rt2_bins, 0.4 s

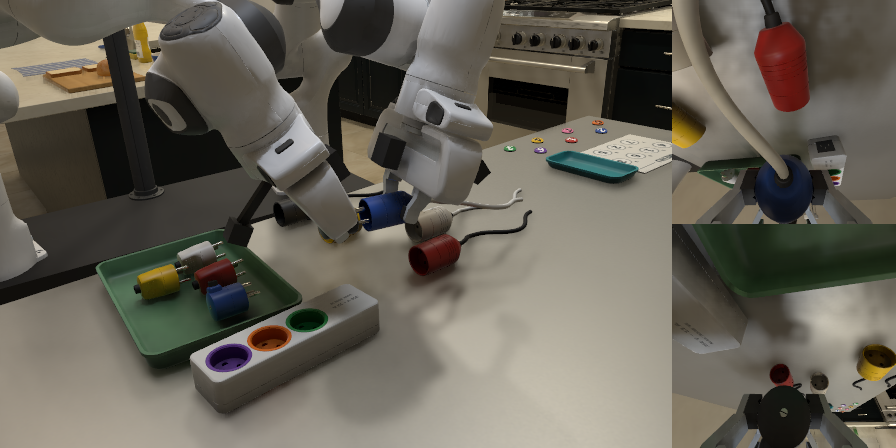R 761 29 99, 7 45 -89, -99 14 0, 36. L 775 125 103, -6 -37 -93, 99 -16 0, 41. Camera 1352 -290 400, -80 44 -41, 51 86 -6

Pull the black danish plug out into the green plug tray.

0 127 121 128 128 128 128 173 128 128 128 128 128 128 253
